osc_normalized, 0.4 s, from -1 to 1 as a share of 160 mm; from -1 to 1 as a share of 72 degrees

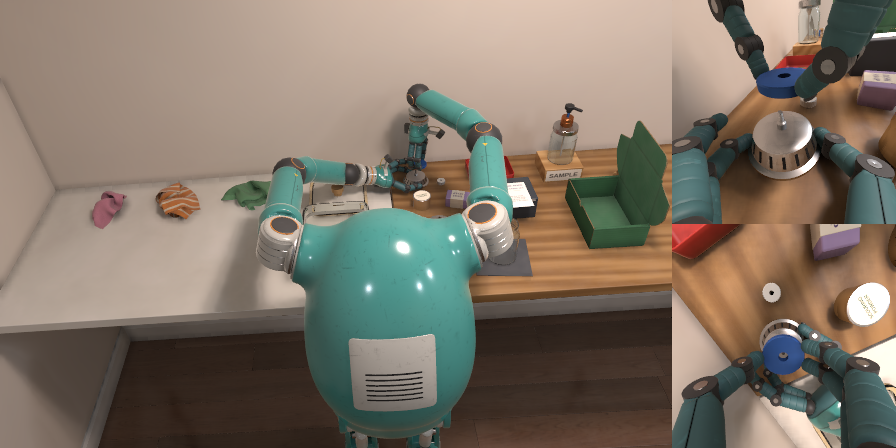R 643 -147 85, -2 -1 -100, -91 42 1, 40, tips 0 -31 145, 12 26 146, -12 27 146. L 645 -130 19, 24 -92 -31, -97 -21 -14, 78, tips 0 41 146, 12 -69 147, -12 -40 147. Base. Camera -953 37 1216, 76 5 -65, 0 -100 -8

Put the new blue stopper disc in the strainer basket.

[0.036, 0.052, -0.087, -0.001, 0.004, 0.012, 0.60, 0.000, 0.000, 0.000, 0.000, 0.000, 0.000, 0.000, 0.000, 0.000, 0.000, 0.000, 0.000, 0.000, 0.000, 0.000, 0.00, 0.000, 0.000, 0.000, 0.000, 0.000, 0.000, 0.000, 0.000, 0.000, 0.000, 0.000, 0.000]
